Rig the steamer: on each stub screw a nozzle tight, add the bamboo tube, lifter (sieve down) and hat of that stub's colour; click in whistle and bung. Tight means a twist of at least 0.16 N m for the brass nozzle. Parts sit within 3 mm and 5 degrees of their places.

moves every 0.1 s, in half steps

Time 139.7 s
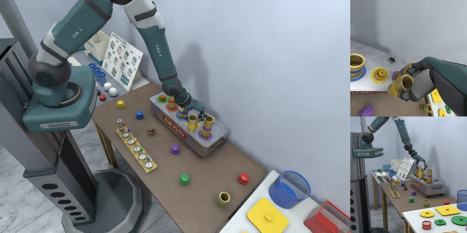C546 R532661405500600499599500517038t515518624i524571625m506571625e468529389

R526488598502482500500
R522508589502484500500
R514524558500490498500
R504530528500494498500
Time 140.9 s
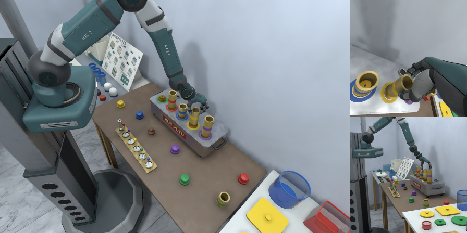C546 R537668421500600500596500528038t514518624i524572625m506571625e472536399

R498522500
R500516498
R500510498
hold
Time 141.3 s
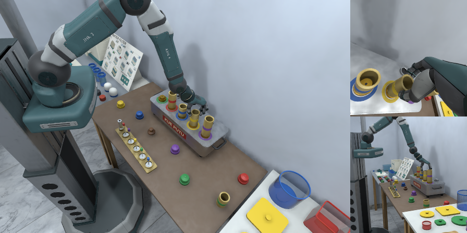C546 R537671421500600500596500527038t513518624i524571625m506571624e474538399

hold
R500502500t502510499i500494499m500497500
Rt501503500i500498500m500499500
R500500500t500499500i500501500m500501500
R500496500t500497500i500503500m500503500
R498482502t500496500i500505500m500505500
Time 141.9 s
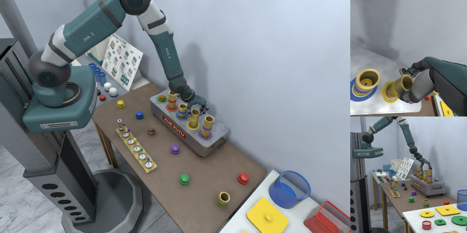C546 R537670421500600500596500528043t513515624i524573625m506573625e474538399

R498460500t501491500i500512500m500511500
R502430492500502500500t501494500i500510500m500509500
R507410479500504500500t501497500i500506500
R517420450500510500500
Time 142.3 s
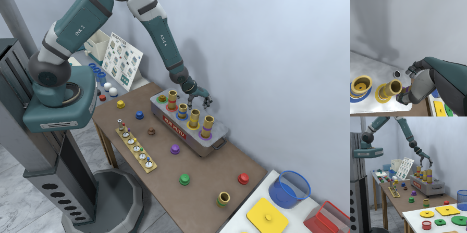C546 R537655418501600500597499525059t514509624i524583625m506583625e467529396

R525448421500518502500t501501500
R533486405500520502500
R536516399500522500500
R534538399500522500500
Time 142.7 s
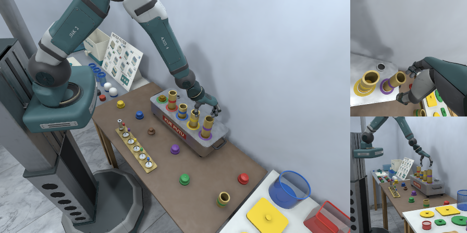C546 R544653399500600500600500510058t515510624i524583625m506583625e466527388

R532548398500520500500
R532552398498520500500
R532552400498518500500
R531552402498518500500
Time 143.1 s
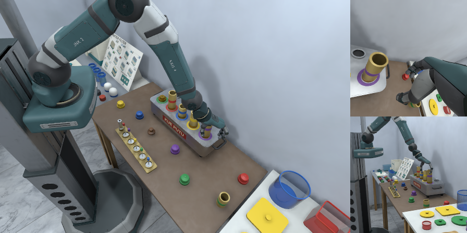C546 R550663381499600500600501497058t515510624i524583625m506583625e475535379

R531552402500518498500
R529552402500518498500
R530552400500518500500
R530550400500516500500
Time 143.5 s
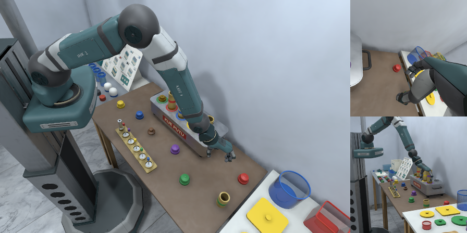C546 R558676358499600500598501482058t515510624i524583625m506583625e481547368

R531550402498516498500
R529554404498516498500
R528558406498514500500
R526568418498512500500
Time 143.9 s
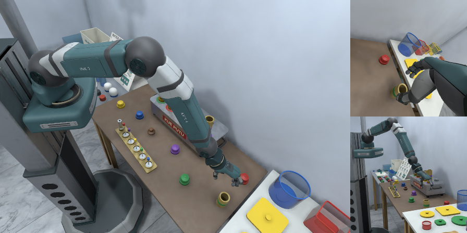C546 R564688338499600500596501472058t515510624i524583625m506583625e486561358

R521574433500510498500
R513564458500506498500
R505548478
R501526494
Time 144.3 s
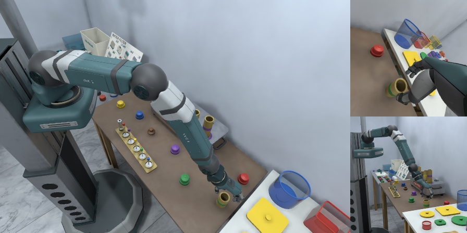C546 R566700330499600500595501468058t515510624i524583625m506583625e488576353

hold
R500500500500500500500
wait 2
R500520500t500506501i500495500m501496501
R500540500
